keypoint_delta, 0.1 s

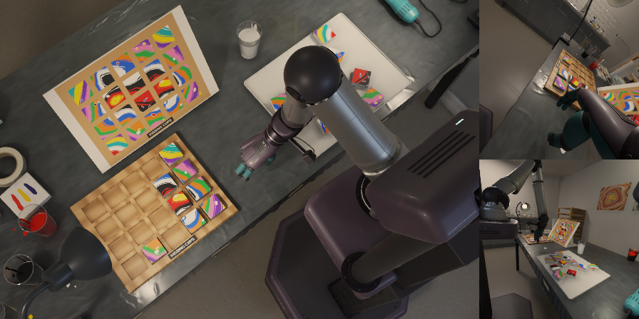R 45 1374 463, 0 100 0, -84 0 -54, 56, tips 14 15 124, 22 86 126, 4 86 126, -10 43 56, -22 42 51. Base. Camera 1448, 0 94 34, 100 0 0

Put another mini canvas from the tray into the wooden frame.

R553501541506499500497500498t500500500i501500500m500500500r500500500l500500500
